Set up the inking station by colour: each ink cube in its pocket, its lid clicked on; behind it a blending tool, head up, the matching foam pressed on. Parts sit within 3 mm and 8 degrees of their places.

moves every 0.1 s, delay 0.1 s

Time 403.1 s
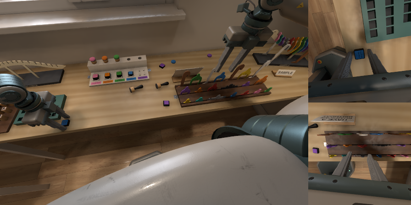C559 R577596352500600500600500502050e649547310 L391639304500600500486500599050e340538245

hold
hold
L501495500
L502486501
L509477510
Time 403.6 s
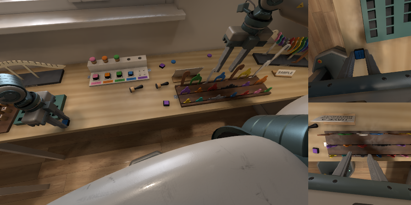C559 R577596352500600500600500502050e649546310 L391639304501600500486500599031e340538245

L521472523e512480528
L535472538
L546475551
L552479558501499500500
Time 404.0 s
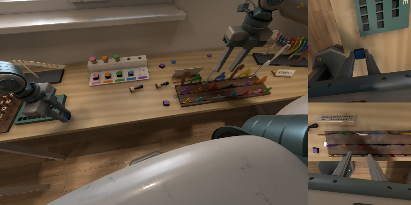C559 R577596352500600500600500502050e649546310 L396631311501600500486500599031e343533252

L555483560501499500500e543487571
L556487561e547492569
L556490562e551495566
L557495562501499499500e554502563
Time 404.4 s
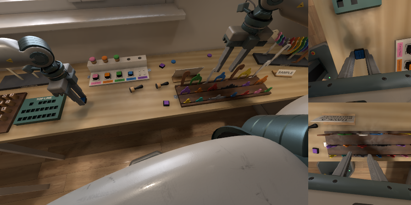C559 R577596352500600500600500502050e649546309 L414625331500600499485501599031e356528276

L556498562e556505558
L556501562
L556502562
L556505562501499500500
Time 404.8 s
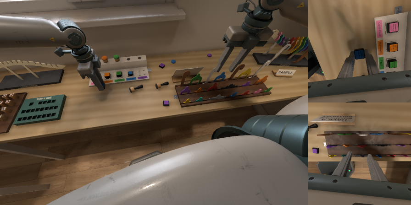C559 R577596352500600500600500502050e648546309 L433623352501600499484501599031e374528296

L555507562
L551508557
L545508551
L535506539502499500500
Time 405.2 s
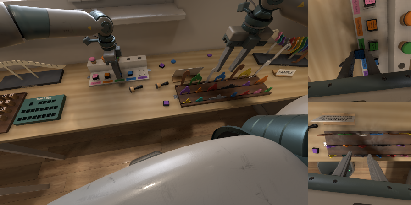C559 R577596352500600500600500502050e648546309 L451626373501600498484502599031e397535312

L524505528
L513502517
hold
hold
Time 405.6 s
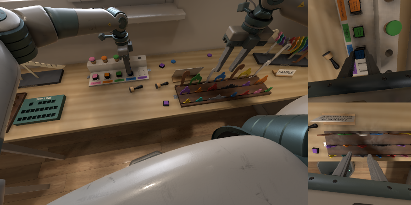C559 R577596352500600500600500502050e648546309 L461628385500600500483500598031e411540318

hold
hold
hold
L499506499
L499511499
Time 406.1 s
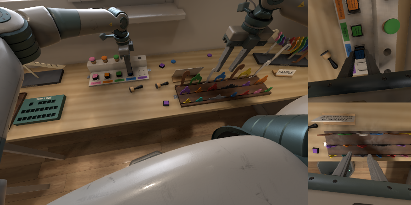C559 R577596352500600500600500502050e648546309 L462628385501600500483500599031e412540318

L499514499
L499511500
L499508499
L500507499
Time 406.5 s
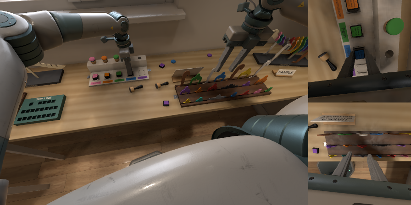C559 R577596352500600500600500502050e648546309 L462632386501600500483500598031e412543318

L500508498
L500511499
L499514499
L499517499
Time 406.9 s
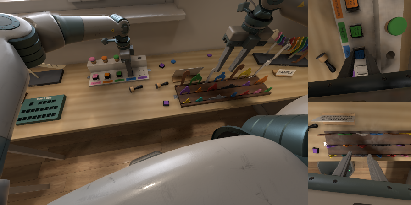C559 R577596352500600500600500502050e648546310 L462633386500600500483500598031e412544319

L499513498e504507502
L499509498e504503502
L499504498
L499501498
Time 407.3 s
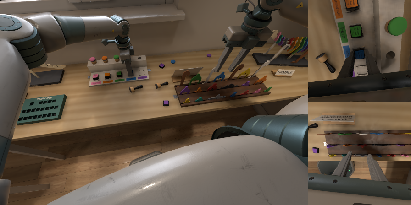C559 R577596352500600500600500502050e648546310 L461634387501600501483499598031e413544320

L499500498
hold
hold
hold
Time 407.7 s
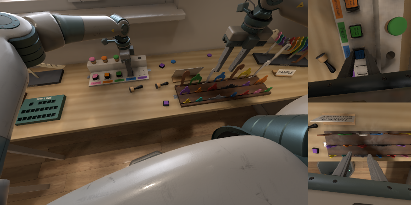C559 R577596352500600500600500502050e648546309 L462634386501600500483500599031e412543319

L499500498500500500519
hold
hold
L500499499
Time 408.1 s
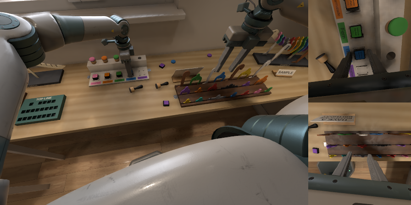C559 R577596352500600500600500502050e648546309 L461634385500600500483500599050e412544319

L500498499
L500491498
L501484496500499498500
L502477487502496491500
L504477476504492482500
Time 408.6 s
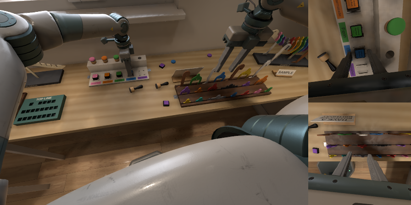C559 R577596352500600500600500502050e648546309 L462631385502600500482500598050e412542318

L505480463506488475500
L507486453508486470500
L508493447510485468500
L509498446511485467500
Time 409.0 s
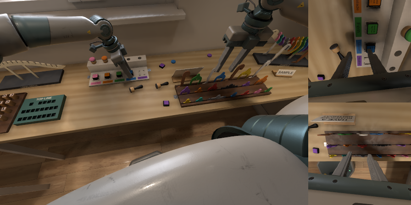C559 R577596352500600500600500502050e648546309 L464626374528596510469499595050e391540310

L508501452510487470500e432528448
L507504459509489475500e449528456
L505505469506493484500
L504505477
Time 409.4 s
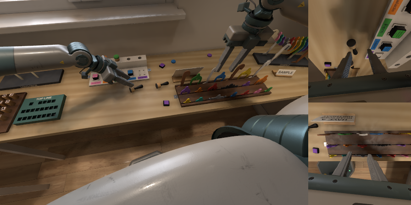C559 R577595352500600500600500502050e649546309 L467626359553580528455499589050e367547293

L502502487
hold
L500500497
hold
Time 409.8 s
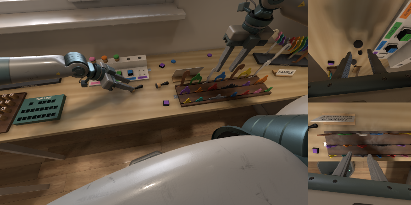C559 R577595352500600500600500502050e648546309 L467627355556577530453500588050e362551288

hold
L500508499
L500515499500500499500
L500521498
L499520498
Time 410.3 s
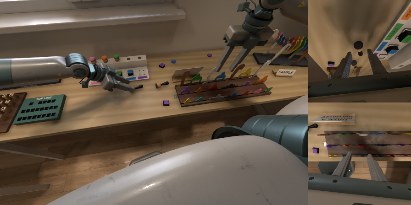C559 R577595352500600500600500502050e648546310 L467629355556577529453500588050e363552288

L499516498
L500510499
L500506499
hold
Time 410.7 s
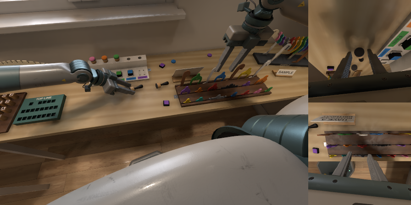C559 R577595352500600500600500502050e649546309 L467635354557577529453501588050e363557288

hold
hold
L500499499500500500476
hold
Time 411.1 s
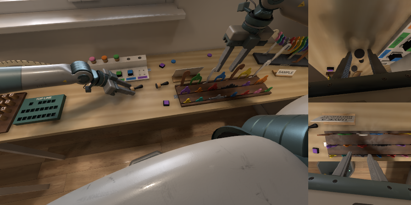C559 R577595352500600500600500502050e648546309 L467636354557577529453501588050e363557288

hold
hold
L499498499
L499491499500501501493
L499482500500503504504e505481506
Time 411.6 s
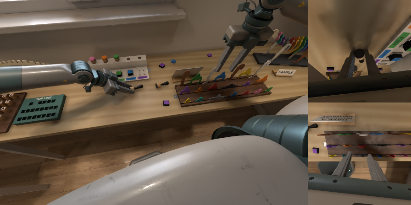C559 R577595352500600500600500502050e648546309 L467636354557577529453501588031e363557288

L498474502497509510500
L497469505494516518500
L495465509492523525500
R500499499 L494461512492528530500
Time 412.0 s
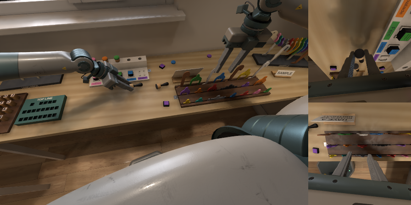C559 R577597352500600500600500502050e649547309 L467630356549585520464499593031e367550292

L492458515493530533500
L491458519496531534500
L490460526499530534500
L489464533502530534500
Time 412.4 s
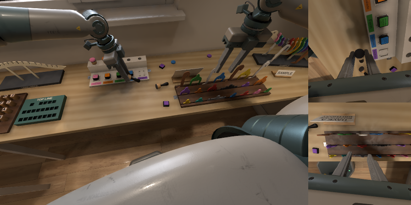C559 R577597352500600500600500502050e648547309 L464616362518598501498499600031e385533305

L489471540506530535500
L489476546509531534500
L490483551513531533500
L491487555516531532500e559488509
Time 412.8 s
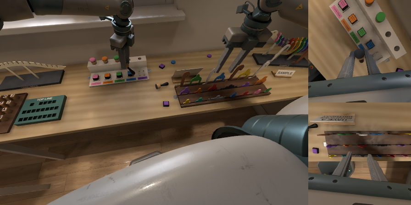C559 R577597352500600500600500502050e648547309 L460607375481598507534500594031e409521314

L492492557519530530500e550492506
L494493557521530528500
L496495552520527524500
L497497544518524519500e516507505
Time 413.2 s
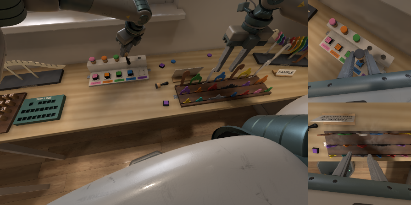C559 R577596352500600500600500502050e648546309 L458603394457583536564500577031e426516316

L499501533513516512500e505516506
L499505523508509506500e499520506
Le499517505
L499502505
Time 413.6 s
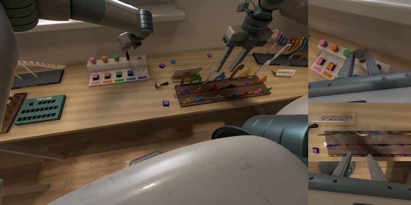C559 R577596352500600500600500502050e648546309 L457604405454570554576500565031e430519318

hold
hold
hold
hold
L499503499
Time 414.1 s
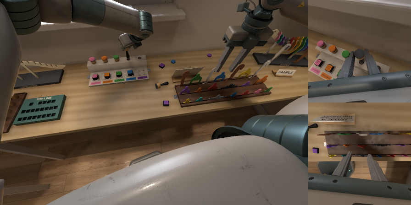C559 R577596352500600500600500502050e648546309 L457604406454570555577500564031e429521318

L500507499
L500510499
L500513499
L500518499
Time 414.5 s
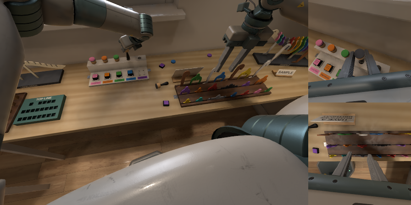C559 R577596352500600500600500502050e648546309 L457607406454570555577500564031e430523318

L500523498e500524506
L500526498e496530506
L499526498e496531506
L499521499
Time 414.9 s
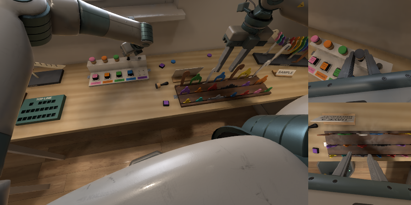C559 R577596352500600500600500502050e648546309 L457615406454570555577500564031e429529320

L499515499
L499509499
L499506499
hold
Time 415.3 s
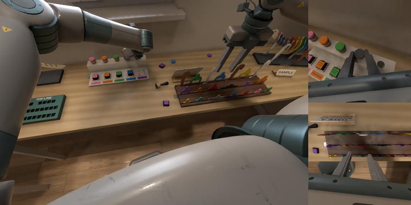C559 R577596352500600500600500502050e648546309 L457620406454570555577500564031e429534321

hold
L500500498
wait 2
R497490498 L500500498500500500519
R491482496 L500499498
